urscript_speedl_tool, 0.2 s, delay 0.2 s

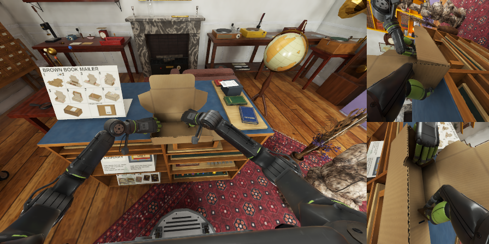R 31 512 463, 8 89 44, -85 -16 50, 0, tips 9 39 122, 17 49 125, 6 45 62, -10 43 56, -22 42 51. L -163 528 436, 4 79 61, -99 11 -8, 11, tips 16 -37 125, 21 -61 124, 4 -65 124, -13 -62 122, -27 -63 109. Base. Head -4 47. Camera 1392, 0 73 68, 100 0 0

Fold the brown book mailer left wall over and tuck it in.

speedl(in_tool([0.001, -0.003, -0.004, 0.00, 0.00, 0.00]), a=5) # right
rq_move(255) # right
set_thumb([0.000, 0.000, 0.000]) # right
set_index([0.000, 0.000, 0.000]) # right
set_middle([0.000, 0.000, 0.000]) # right
set_ring([0.000, 0.000, 0.000]) # right
set_little([0.000, 0.000, 0.000]) # right
speedl(in_tool([0.022, 0.001, 0.023, 0.00, 0.00, 0.00]), a=5) # left
rq_move(254) # left
set_thumb([0.000, 0.000, 0.000]) # left
set_index([0.000, 0.000, 0.000]) # left
set_middle([0.000, 0.000, 0.000]) # left
set_ring([0.000, 0.000, 0.000]) # left
set_little([0.000, 0.000, 0.000]) # left
set_base([0.000, 0.000, 0.00])
set_head([0.00, 0.00])
